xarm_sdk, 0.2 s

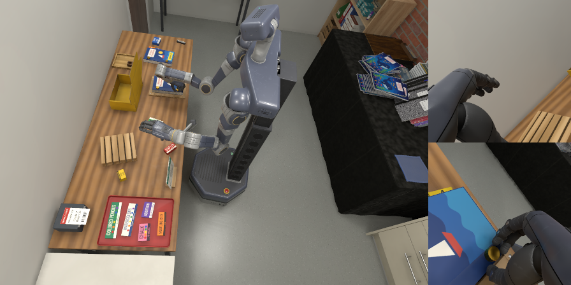R 455 -254 54, -1 0 -100, -84 -55 0, 26, tips 14 28 124, 24 72 126, 6 65 124, -10 42 59, -22 41 53. L 440 299 329, 56 -14 -82, -79 20 -57, 96, tips 15 12 123, 21 -106 124, 4 -106 125, -13 -107 122, -28 -104 102. Base. Camera 182 912 1322, -4 -53 -85, -98 -16 14
right.set_servo_cartesian([454.7, -254.4, 53.7, 179.8, 0.3, -56.8])
right.set_gripper_position(233)
right.move_thumb(14.5, 27.6, 123.7)
right.move_index(23.6, 72.4, 125.9)
right.move_middle(5.9, 65.4, 123.9)
right.move_ring(-10.3, 41.5, 58.5)
right.move_little(-22.2, 40.5, 53.4)
left.set_servo_cartesian([439.5, 299.2, 329.0, -145.1, 0.1, -104.1])
left.set_gripper_position(850)
left.move_thumb(15.0, 12.0, 123.1)
left.move_index(21.1, -105.7, 124.2)
left.move_middle(4.0, -106.2, 125.3)
left.move_ring(-12.5, -106.9, 121.5)
left.move_little(-28.1, -104.4, 102.2)
base.move(0.0, 0.0, 0.0)

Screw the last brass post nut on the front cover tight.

right.set_servo_cartesian([454.6, -254.2, 53.5, 179.8, 0.3, -56.7])
right.set_gripper_position(271)
right.move_thumb(14.6, 25.4, 123.9)
right.move_index(23.6, 70.0, 124.8)
right.move_middle(5.9, 70.4, 124.9)
right.move_ring(-10.4, 40.8, 63.2)
right.move_little(-22.2, 40.5, 56.4)
left.set_servo_cartesian([439.5, 299.0, 329.1, -145.1, 0.2, -104.1])
base.move(0.0, 0.1, 0.0)
